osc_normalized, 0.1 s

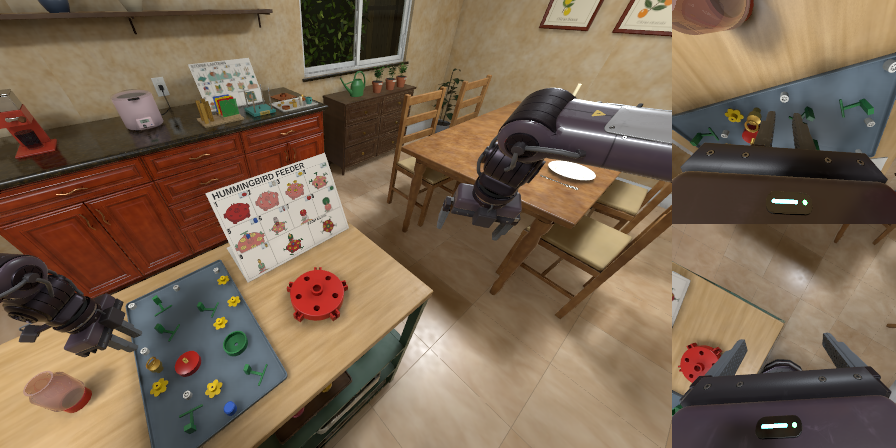R 549 -340 284, 27 -11 -96, -38 -92 0, 110. L 440 458 74, 5 -24 -97, 98 21 0, 24. Base. Camera 139 -5 680, 75 -5 -66, -7 -100 0

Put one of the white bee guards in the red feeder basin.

[0.000, 0.000, 0.000, 0.000, 0.000, 0.000, -1.00, 0.000, 0.002, -0.022, 0.000, 0.000, 0.000, 0.56, 0.000, 0.000, 0.000]
